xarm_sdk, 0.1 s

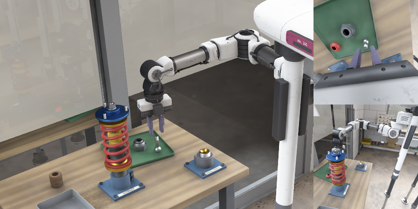R 597 372 96, 0 1 -100, 0 -100 -1, 28. Base. Camera -935 875 991, 85 -28 -44, -35 -93 -7
arm.set_servo_cartesian([596.9, 371.6, 95.8, -179.6, -0.3, 0.0])
arm.set_gripper_position(213)
base.move(0.0, 0.0, 0.0)

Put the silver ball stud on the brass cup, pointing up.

arm.set_servo_cartesian([596.3, 372.8, 80.9, -179.6, -0.3, 0.0])
base.move(-0.2, 0.0, 0.0)
